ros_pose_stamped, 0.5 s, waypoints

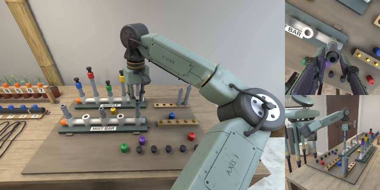R 645 24 181, 1 0 -100, 49 -87 0, 29. Base. Head 0 35. Camera 243 0 489, 82 0 -58, 0 -100 0
pose: {position: {x: 0.6450, y: 0.0244, z: 0.1808}, orientation: {x: 0.968, y: 0.251, z: 0.003, w: 0.001}}
gripper: {position: 0.0286}
base: {forward: 0.0000, left: 0.0000, turn_left: 0.000}
head: {pan: 0.003, tilt: 0.618}

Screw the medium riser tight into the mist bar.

pose: {position: {x: 0.6449, y: 0.0239, z: 0.1803}, orientation: {x: 0.961, y: 0.277, z: 0.002, w: 0.001}}
gripper: {position: 0.0086}
base: {forward: -0.0001, left: 0.0000, turn_left: 0.000}
head: {pan: 0.004, tilt: 0.616}
